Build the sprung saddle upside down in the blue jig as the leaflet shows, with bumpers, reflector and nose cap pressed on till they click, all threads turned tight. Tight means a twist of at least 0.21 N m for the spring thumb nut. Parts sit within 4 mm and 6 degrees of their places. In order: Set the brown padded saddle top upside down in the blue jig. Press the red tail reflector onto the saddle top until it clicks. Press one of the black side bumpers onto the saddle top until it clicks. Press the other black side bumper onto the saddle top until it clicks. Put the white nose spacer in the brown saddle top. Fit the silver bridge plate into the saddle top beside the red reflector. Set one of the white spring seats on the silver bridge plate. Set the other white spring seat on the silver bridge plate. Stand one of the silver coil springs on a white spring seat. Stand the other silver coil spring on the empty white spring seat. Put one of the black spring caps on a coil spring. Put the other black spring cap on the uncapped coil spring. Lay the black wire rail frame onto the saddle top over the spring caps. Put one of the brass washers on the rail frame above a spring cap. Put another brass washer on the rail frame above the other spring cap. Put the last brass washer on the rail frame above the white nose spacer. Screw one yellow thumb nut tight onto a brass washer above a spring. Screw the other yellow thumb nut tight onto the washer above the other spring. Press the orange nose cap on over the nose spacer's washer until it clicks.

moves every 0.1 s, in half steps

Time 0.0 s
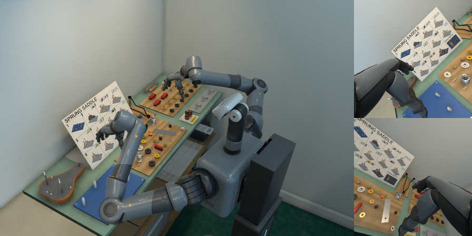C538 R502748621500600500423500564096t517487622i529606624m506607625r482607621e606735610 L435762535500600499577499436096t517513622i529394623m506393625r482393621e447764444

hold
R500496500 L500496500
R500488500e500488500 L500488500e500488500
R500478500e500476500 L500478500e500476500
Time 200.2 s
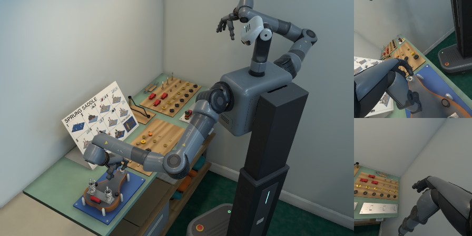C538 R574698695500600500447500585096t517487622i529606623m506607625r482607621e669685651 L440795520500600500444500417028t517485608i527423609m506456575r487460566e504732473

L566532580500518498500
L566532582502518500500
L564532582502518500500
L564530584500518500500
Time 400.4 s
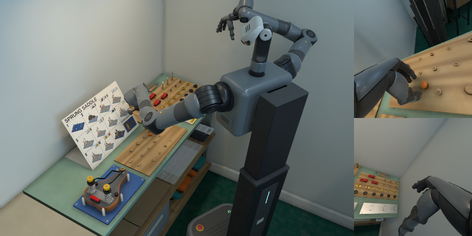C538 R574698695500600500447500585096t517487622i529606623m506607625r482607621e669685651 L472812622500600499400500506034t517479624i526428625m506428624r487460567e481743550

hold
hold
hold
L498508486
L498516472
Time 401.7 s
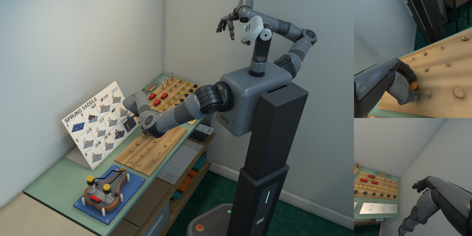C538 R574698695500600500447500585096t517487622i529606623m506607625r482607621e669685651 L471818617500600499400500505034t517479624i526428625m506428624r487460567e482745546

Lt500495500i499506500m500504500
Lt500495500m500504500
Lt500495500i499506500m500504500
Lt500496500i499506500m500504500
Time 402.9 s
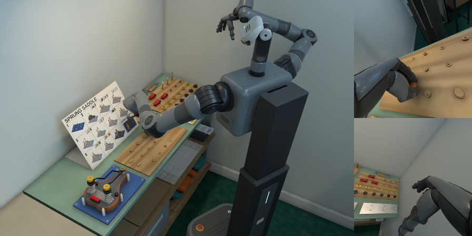C538 R574698695500600500447500585096t517487622i529606623m506607625r482607621e669685651 L471818617500600499400500505013t516468623i525441625m506438624r487460564e482745546

Lt503476491i499513495m500511495r500500497
Lr500500497
Lr500500497
Lr500500497
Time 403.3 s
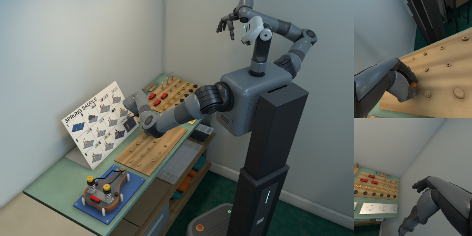C538 R574698695500600500447500585096t517487622i529606623m506607625r482607621e669685651 L471818617500600499400500505012t516468623i525441624m506438624r487460561e481745546

L502498500
L502486500r500499497
L499474496
L494468483
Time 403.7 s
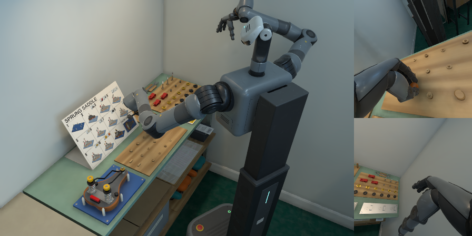C538 R574698695500600500447500585096t517487622i529606623m506607625r482607621e669685651 L471814616500600499400500505012t516468623i525441624m506438624r487459558e481745545

L487468467r500499499
L480472444
L473476425498500498500t504475491i499514495m500512495r500499499
L468478412t505474489i499514494m500513494r500499499
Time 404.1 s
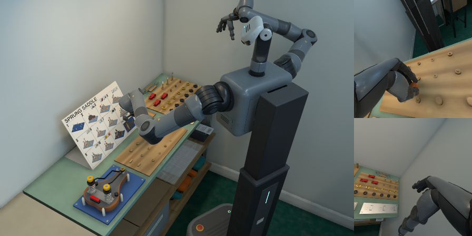C538 R574698695500600500447500585096t517487622i529606623m506607625r482607621e669685651 L467808603500600499400500505012t516468623i525441624m506438624r487458557e478743533

L467478408t505471487i499516493m500514493e485472423
L467478406498502498500t506467485i499518492m500516492
L467478404
L467478404498500498500t505468486m500516493
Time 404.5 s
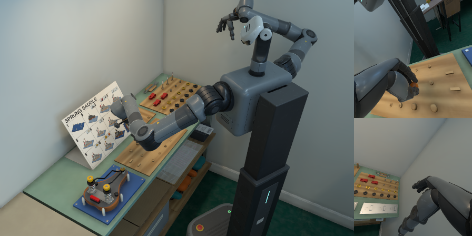C538 R574698695500600500447500585096t517487622i529606623m506607625r482607621e669685651 L459803582501600498400501506011t517468623i525441624m506438624r486457556e476737516

L465476404
L465476406498500498500
L467476404
L467478404498500498500
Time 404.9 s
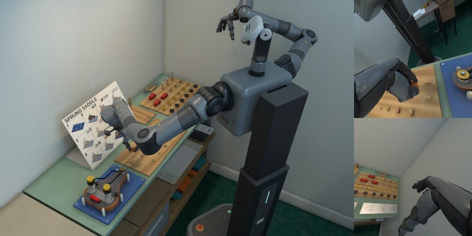C538 R574698695500600500447500585096t517487622i529606623m506607625r482607621e669685651 L452798561501600497400502505011t516468623i525441624m506438624r486457556e476728502

L467478404498500498500
L467478408498500498500
L468478412e498442468
L471484423498500498500e497444476
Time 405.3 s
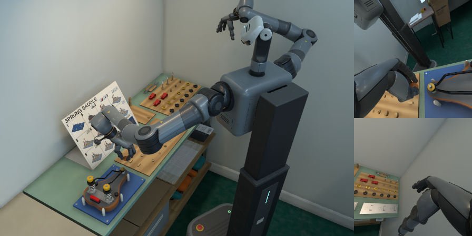C538 R574698695500600500447500585096t517487622i529606623m506607625r482607621e669685651 L444793541502600496400503505011t516468623i525441624m506438624r486457556e477718492

L477494439e498464486
L487510463e503496494
L494520485498502500500e502512502
L499518496e501512504
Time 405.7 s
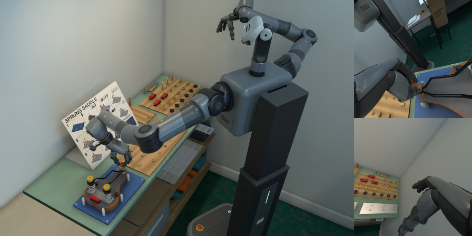C538 R574698695500600500447500585096t517487622i529606623m506607625r482607621e669685651 L442796534503600496400503506011t516468623i525441624m506438624r486457556e478715490

L500510500498500500500e499506504
Le498500502
hold
hold
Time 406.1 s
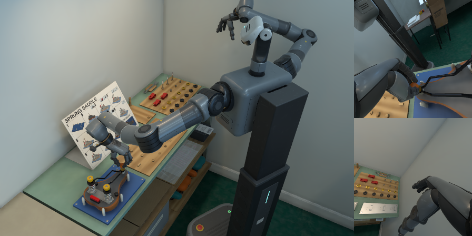C538 R574698695500600500447500585096t517487622i529606623m506607625r482607621e669685651 L442796534503600495400503506011t516468623i525441624m506438624r486457556e477715490

L500506498502500502500
L500512498
L502512498
L500510500
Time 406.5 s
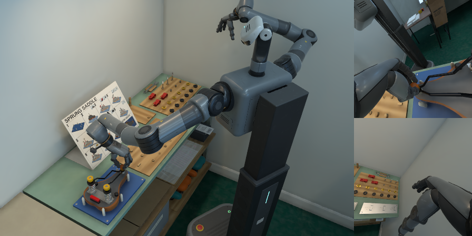C538 R574698695500600500447500585096t517487622i529606623m506607625r482607621e669685651 L442799534502600496400502506011t516468623i525441624m506438624r486457556e478716490

L500506500
hold
hold
L500500500
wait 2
L500504500
